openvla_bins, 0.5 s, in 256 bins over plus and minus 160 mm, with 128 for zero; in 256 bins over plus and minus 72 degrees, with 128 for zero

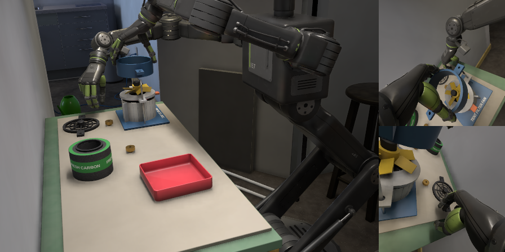R -325 -84 1389, 6 93 35, -30 35 -89, 34, tips 15 22 124, 24 71 125, 6 71 125, -10 40 66, -21 39 59. L -180 -214 1272, 4 92 38, 99 1 -13, 96, tips 15 19 120, 21 -110 122, 4 -110 124, -12 -106 121, -28 -103 103. Base. Camera 486, -4 -92 -38

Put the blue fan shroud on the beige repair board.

123 66 100 128 128 128 91 128 128 128 128 128 128 128 128 128 128 128 128 128 128 128 147 120 77 128 129 128 255 128 128 128 128 128 128 128 128 128 128 128 128 128 128 128 128 128 128
